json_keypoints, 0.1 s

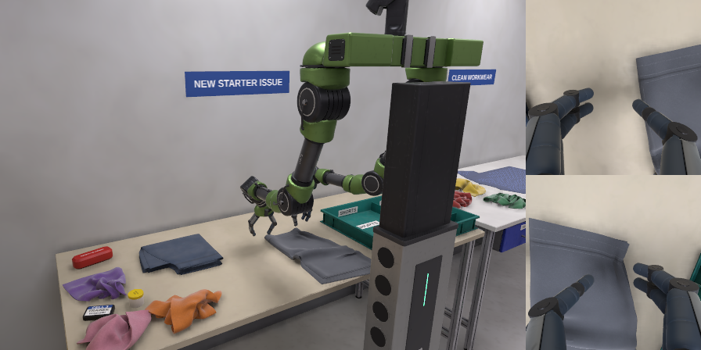R 571 -76 91, 15 -3 -99, 29 -95 7, 55, tips 0 -36 145, 12 36 146, -12 36 146. L 575 141 81, 16 4 -99, -29 -95 -8, 54, tips 0 36 146, 12 -36 146, -12 -36 146. Base. Camera -804 957 815, 82 -49 -28, -51 -86 0
{"right": {"points": [553.1, -72.5, 209.4, 560.2, -40.0, 88.2, 582.0, -111.1, 93.4], "thumb": [0.0, -35.9, 145.2], "index": [11.5, 35.7, 146.3], "middle": [-11.5, 35.7, 146.5]}, "left": {"points": [555.6, 136.7, 199.7, 563.7, 105.9, 78.2, 585.5, 176.6, 84.4], "thumb": [0.0, 35.8, 145.6], "index": [11.5, -35.6, 146.5], "middle": [-11.5, -35.5, 146.3]}, "base": [0.0, 0.0, 0.000]}

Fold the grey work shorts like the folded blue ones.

{"right": {"points": [583.8, -74.5, 203.4, 590.3, -41.5, 82.9, 599.2, -111.9, 84.9], "thumb": [0.0, -33.9, 145.2], "index": [11.5, 32.7, 146.3], "middle": [-11.5, 32.7, 146.5]}, "left": {"points": [584.4, 113.3, 199.7, 592.3, 80.7, 79.2, 600.6, 150.9, 81.5], "thumb": [0.0, 33.8, 145.6], "index": [11.5, -32.6, 146.5], "middle": [-11.5, -32.5, 146.3]}}
